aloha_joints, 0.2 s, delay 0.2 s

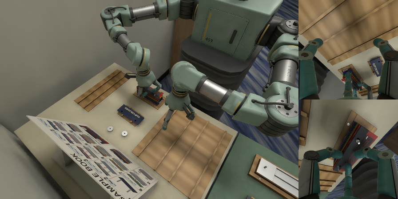R joints 82 45 -96 121 -121 99 44, 368 -180 57, -19 5 -98, -98 -3 18, 32, tips 0 -24 133, 22 12 133, -20 12 132. L joints 83 18 -87 107 -134 113 55, 435 23 103, 0 0 -100, 100 5 0, 132, tips 0 74 147, 64 -37 147, -64 -37 147. Torso joints 355. Base. Camera 820 204 708, -49 -41 -77, -65 76 1
[1.449, 0.314, -1.525, 1.872, -2.332, 1.970, 0.959, 0.93, 0.000, 0.074, 0.147, 0.064, -0.037, 0.147, -0.064, -0.037, 0.147, 1.425, 0.781, -1.676, 2.111, -2.110, 1.735, 0.761, 0.22, 0.000, -0.024, 0.133, 0.022, 0.012, 0.133, -0.020, 0.012, 0.132, 0.355, 0.000, 0.000, 0.000]

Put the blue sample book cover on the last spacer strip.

[1.455, 0.171, -1.532, 1.712, -2.329, 1.960, 0.948, 0.81, 0.000, 0.066, 0.147, 0.056, -0.032, 0.146, -0.057, -0.033, 0.147, 1.506, 0.848, -1.681, 2.280, -2.235, 1.773, 0.858, 0.21, 0.000, -0.023, 0.133, 0.021, 0.012, 0.133, -0.020, 0.011, 0.133, 0.355, 0.000, 0.000, 0.000]
